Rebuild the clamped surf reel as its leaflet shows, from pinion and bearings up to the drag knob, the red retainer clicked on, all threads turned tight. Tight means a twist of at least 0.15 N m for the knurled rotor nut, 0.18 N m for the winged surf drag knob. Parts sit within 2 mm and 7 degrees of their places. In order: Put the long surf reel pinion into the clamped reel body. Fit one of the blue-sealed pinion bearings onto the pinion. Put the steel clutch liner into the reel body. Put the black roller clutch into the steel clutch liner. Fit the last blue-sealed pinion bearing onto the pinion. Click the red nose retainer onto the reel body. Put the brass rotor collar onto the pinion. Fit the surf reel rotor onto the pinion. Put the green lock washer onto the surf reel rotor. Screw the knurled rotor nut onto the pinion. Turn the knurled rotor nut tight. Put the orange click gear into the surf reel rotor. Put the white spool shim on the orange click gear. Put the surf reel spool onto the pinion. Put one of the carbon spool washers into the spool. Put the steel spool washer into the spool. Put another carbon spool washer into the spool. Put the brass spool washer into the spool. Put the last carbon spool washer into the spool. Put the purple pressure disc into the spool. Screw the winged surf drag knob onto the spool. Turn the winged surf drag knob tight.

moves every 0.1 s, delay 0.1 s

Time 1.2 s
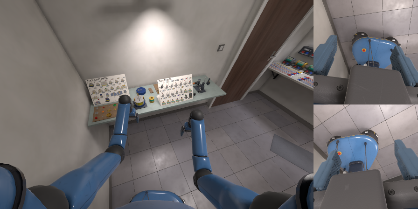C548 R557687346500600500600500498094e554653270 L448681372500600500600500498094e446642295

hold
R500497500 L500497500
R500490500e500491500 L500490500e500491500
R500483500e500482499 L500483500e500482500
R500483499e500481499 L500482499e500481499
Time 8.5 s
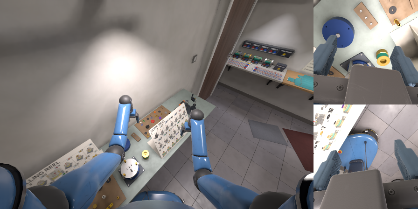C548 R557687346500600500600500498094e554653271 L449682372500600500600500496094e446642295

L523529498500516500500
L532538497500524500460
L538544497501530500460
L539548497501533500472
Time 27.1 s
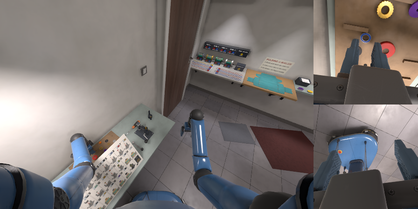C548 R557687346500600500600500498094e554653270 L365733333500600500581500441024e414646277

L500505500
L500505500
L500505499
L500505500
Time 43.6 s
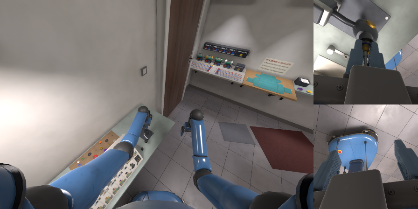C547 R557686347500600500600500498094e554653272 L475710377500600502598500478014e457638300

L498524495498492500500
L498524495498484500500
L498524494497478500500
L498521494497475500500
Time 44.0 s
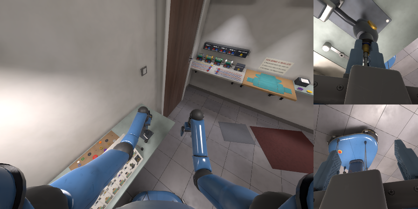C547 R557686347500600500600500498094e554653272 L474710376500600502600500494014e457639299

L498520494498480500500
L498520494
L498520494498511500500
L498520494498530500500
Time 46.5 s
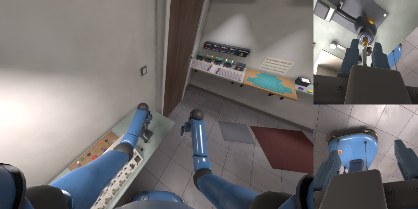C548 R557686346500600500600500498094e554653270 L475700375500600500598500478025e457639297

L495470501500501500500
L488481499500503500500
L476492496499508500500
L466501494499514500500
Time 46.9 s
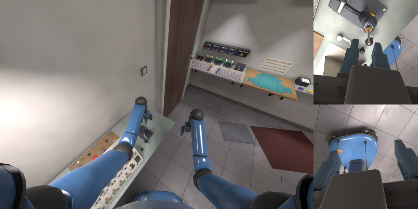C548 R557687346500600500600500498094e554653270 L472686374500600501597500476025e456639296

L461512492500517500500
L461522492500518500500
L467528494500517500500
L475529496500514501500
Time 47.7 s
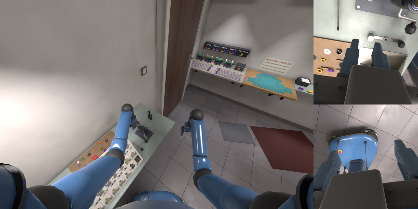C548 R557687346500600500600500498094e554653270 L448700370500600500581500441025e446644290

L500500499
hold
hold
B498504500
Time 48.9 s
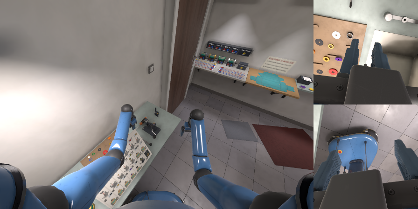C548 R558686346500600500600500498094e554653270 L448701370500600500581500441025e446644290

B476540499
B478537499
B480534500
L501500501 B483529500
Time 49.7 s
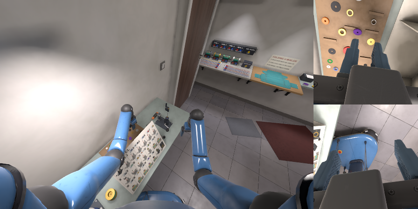C548 R558686346500600500600500498094e555653271 L448701370500600500581500441025e447644291

hold
hold
hold
hold
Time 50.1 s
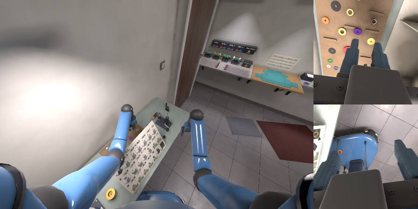C548 R557687346500600500600500498094e553653270 L447701370500600500581500441025e445644290

hold
L500504498 B500500500
L502510499
L505520498
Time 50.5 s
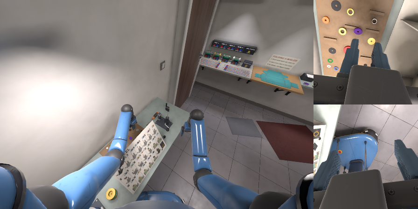C548 R558686346500600500600500498094e555653271 L448702370500600500581500441025e447644291

L507530498
L507539496
L507543494
L506540494
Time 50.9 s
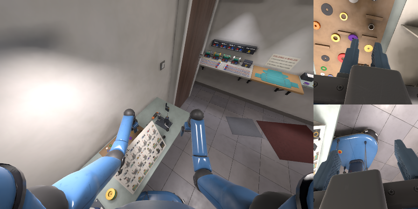C548 R557687346500600500600500498094e554653270 L450715369500600499581500441025e447645290

L506533496
L504522498
L503513499
L501505500
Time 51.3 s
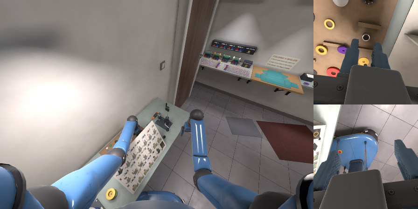C548 R557687346500600500600500498094e554653270 L453729367500600500581500441025e448643292

hold
hold
hold
L500504499
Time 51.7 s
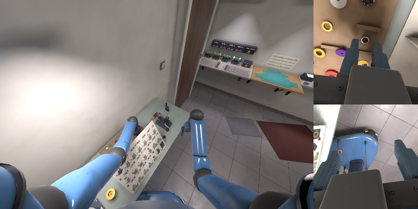C548 R557687346500600500600500498094e554653270 L453731367500600500581500441025e448643293

L500508500
L500513500
L499516500
L499512500
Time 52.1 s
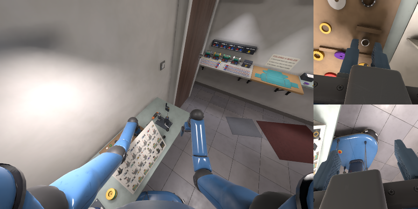C548 R557687346500600500600500498094e554653270 L453734367500600500581500441025e448641295

L500507500
hold
hold
hold
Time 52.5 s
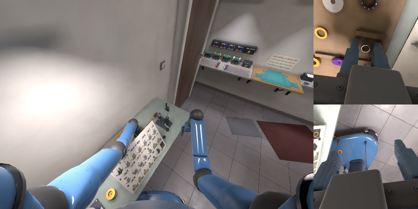C548 R557687346500600500600500498094e554653270 L453738367500600500581500441025e449638299

L500500499500500500482
hold
hold
hold
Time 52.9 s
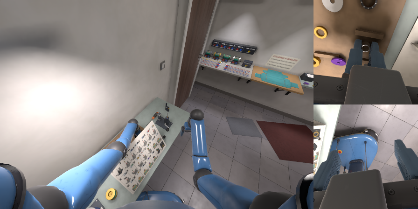C548 R557687346500600500600500498094e554653270 L453738367500600500581500441014e448639298

hold
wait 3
L500496500
L500491500
L500484500500498500500
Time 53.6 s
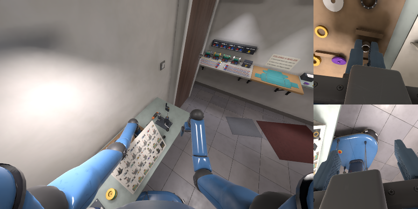C548 R557687346500600500600500498094e554653270 L453737367500600500581500441014e448639298

L500478500500494500500
L500475500500486500500
L500476500500479500500
L500482500500483500500
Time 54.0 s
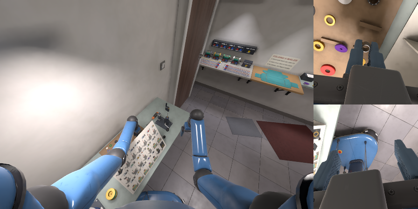C548 R557687346500600500600500498094e554653270 L453727367500600500589500455014e448643292

L500489500500491500500
L500495500
hold
hold
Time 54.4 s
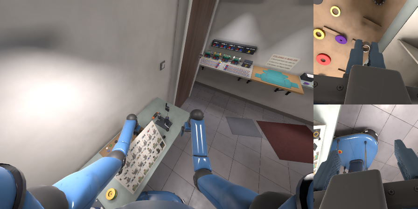C548 R557687346500600500600500498094e554653270 L453723367500600500594500466014e448645289

hold
B501499500
B506496500
B512491500
B518486500
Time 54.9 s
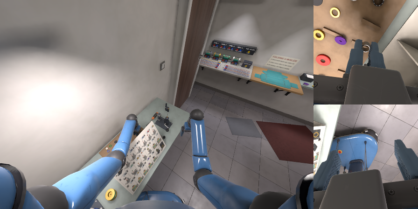C547 R558686347500600500600500498094e554653271 L453723368500600500594500466014e448645290

B523483500
B526480500
B529478499
B530477499
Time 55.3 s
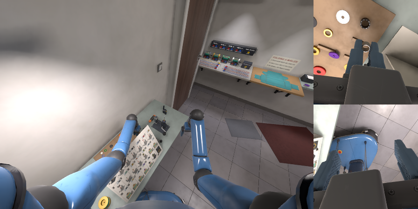C548 R557687346500600500600500498094e553653268 L453724367500600500594500466014e446645288

B530477500
B529478501
B527480500
B523483499
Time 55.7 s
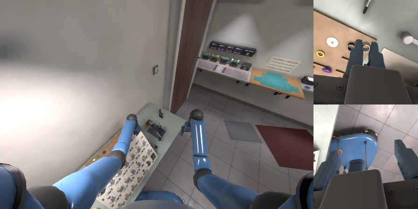C548 R557687346500600500600500498094e553653269 L453723367500600500594500466014e447645288

B519486500
B514490500
B507494500
hold
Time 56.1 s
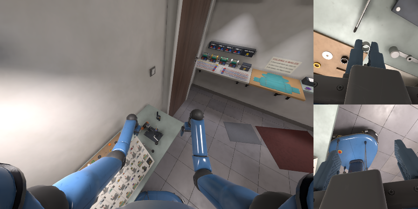C548 R557687346500600500600500498094e553653269 L452724366500600500594500466014e447645288

hold
hold
hold
hold
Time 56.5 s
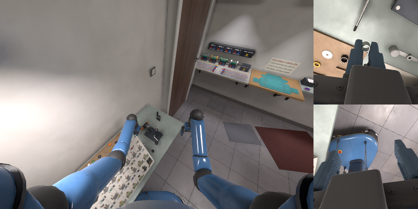C547 R558686346500600500600500498094e554653271 L453723367500600500594500466014e448645290

hold
hold
hold
hold
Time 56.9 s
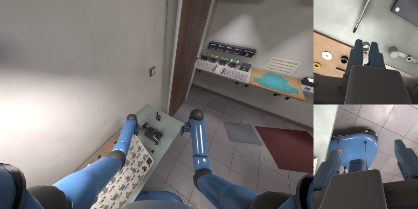C548 R557687346500600500600500498094e554653270 L453724367500600500594500466014e448645289

L501495502
L504489506
L509479511
L514470515500501500500
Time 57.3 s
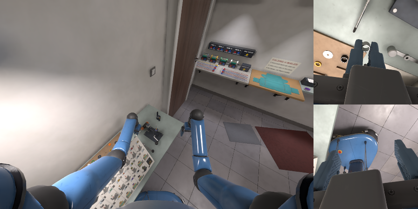C548 R557687346500600500600500498094e554653271 L454720369500600500594500466014e448644291

L521460518
L526453517500501500500
L529451511500502500500
L533454504
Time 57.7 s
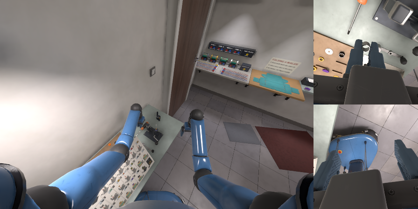C548 R557687346500600500600500498094e554653270 L464701376500600501593501464014e452640296

L539458497499501500500
L545464491499501500500
L548477488
L547490488500501500500
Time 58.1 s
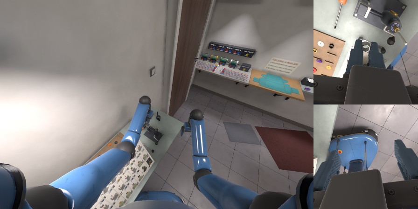C548 R557687346500600500600500498094e554653270 L482684374499600500593501463014e460637298

L538501490
L527510493
L514520497
L504528500500500499500
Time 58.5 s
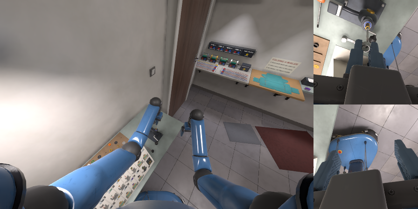C548 R557687346500600500600500498094e554653270 L497686370499600500593501462014e467636297

L500533500
L499532500
L499524499
L500513499
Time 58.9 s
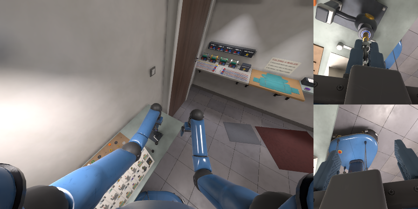C548 R557687346500600500600500498094e554653270 L498700370500600500593500462014e468636296

L500506500
L500501500
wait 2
L500500500
L500501500
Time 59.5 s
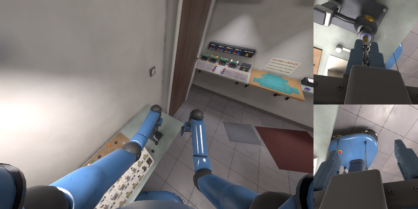C548 R557687346500600500600500498094e554653270 L498702370500600500593500462014e467637296

L500502501
L500503501
L500504500
L500504500
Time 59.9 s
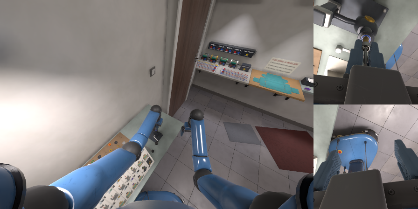C548 R557687346500600500600500498094e554653270 L497704371500600500593500462014e467636297

L500505500
L500505500
L500504499
L500504500
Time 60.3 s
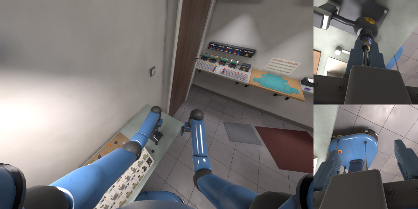C548 R557687346500600500600500498094e554653270 L497706371500600500593500462014e468636297

L500505500
L500505500
L500505499
hold
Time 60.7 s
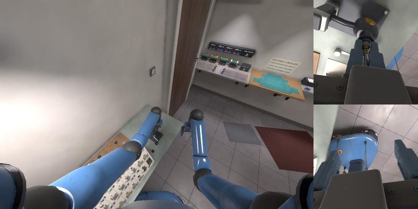C548 R557687346500600500600500498094e554653270 L497708371500600500593500462014e468636298

hold
hold
L500500500500500500510
hold
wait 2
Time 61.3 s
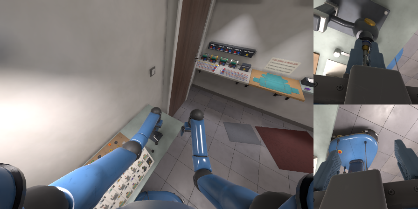C548 R557687346500600500600500498094e554653270 L498709371500600500593500462019e468635298

hold
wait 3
L500494500500500500505
L500488500
L500478500
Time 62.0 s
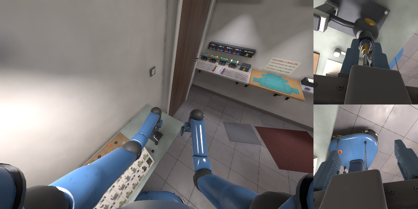C548 R557687346500600500600500498094e554653270 L498708370500600500593500462024e468636298

L500469499
L500463499
L499463499
L495470500
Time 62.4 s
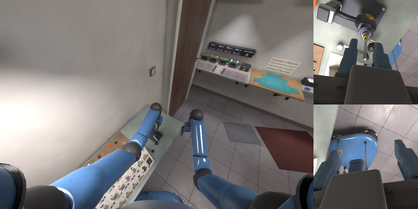C548 R557687346500600500600500498094e554653270 L498695370500600500593500462029e467637296

L489480501500499500500
L477490503500497500500
L464499504500495500500
L456511504499493500500
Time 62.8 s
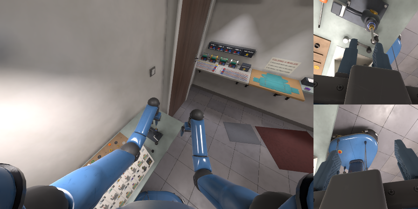C548 R557687346500600500600500498094e554653270 L492686371500600501593500464029e464638296

L453523504500492500500
L456536503500491500500
L461544501500490500500
L463546496500489501500
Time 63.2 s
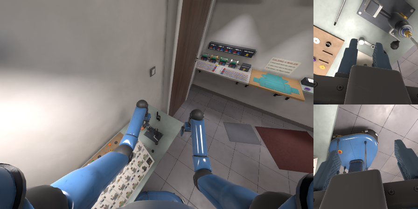C548 R557687346500600500600500498094e554653270 L473695373500600500597500476029e456641295

L463545492500490501500
L463543489501491500500
L466540487501491500500
L474536489500493500500
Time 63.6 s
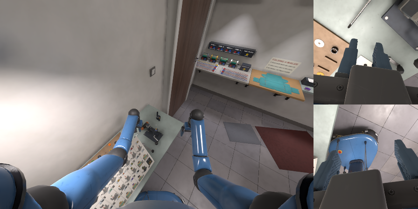C548 R557687346500600500600500498094e554653270 L456716370500600500600500491029e449644291

L482530493
L491521497501499500500
L497513499
L500506499
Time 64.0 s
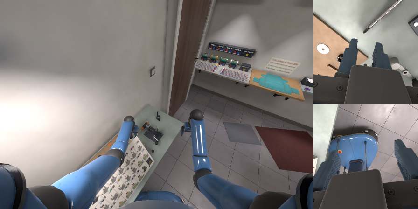C548 R557687346500600500600500498094e554653270 L447729367501600500600499497029e446644291

hold
hold
hold
B499500500
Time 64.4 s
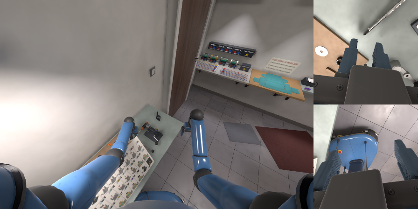C548 R557687346500600500600500498094e554653270 L447731366500600500600500498029e446644291

B493504500
B482512501
L499498498500500500500 B471518501
B467521502
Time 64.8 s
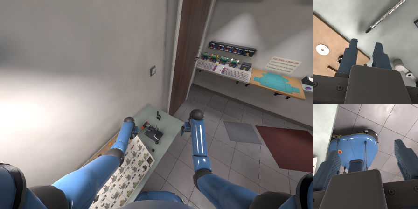C548 R557687345500600499600500498094e552653268 L446731365500600500600500498029e444643289

B469520502
B477514501
B490506500
hold
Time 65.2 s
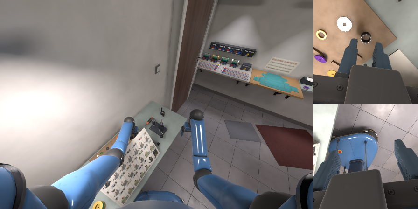C547 R558686347501600501600499498094e556653273 L448730368501600501600499498029e448644295

hold
hold
hold
hold
